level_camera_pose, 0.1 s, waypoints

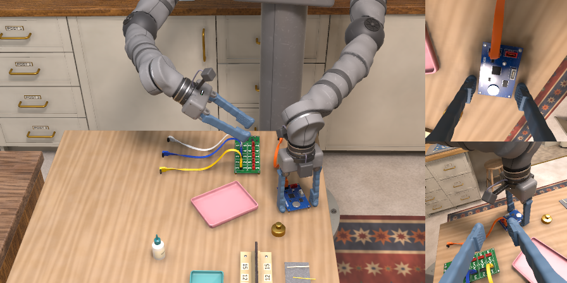R 53 917 1190, 83 53 -18, -22 0 -98, 40. L 181 1075 1088, 1 100 -4, 98 0 22, 69. Camera 1091, -2 63 78, 100 3 0
R513729548583553482478500402040 L545769522501600496598500522069

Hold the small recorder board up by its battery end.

R513729548583553480477500403040 L545769522500600499598500522069
